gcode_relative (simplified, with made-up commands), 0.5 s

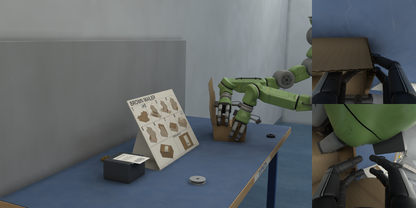R 560 113 935, 4 75 -66, 0 67 75, 15, tips 19 -10 142, 18 21 147, -18 21 146, -18 -8 142. L 504 96 863, 35 -1 -94, 2 100 0, 5, tips 18 12 144, 18 -8 143, -18 -7 142, -18 13 144. Base. Camera 498 2014 1350, 20 -96 -17, -98 -21 0

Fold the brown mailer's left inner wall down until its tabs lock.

T1 G91 G1 X-0.6 Y-0.2 Z0.6 A0.0 B0.0 C0.0 S47.9
T1 M100 (thumb) -0.2 -11.7 0.2
T1 M100 (ring) 0.0 -13.4 -0.5
T2 G91 G1 X4.0 Y1.5 Z7.9 A0.1 B-1.0 C0.2 S0.0
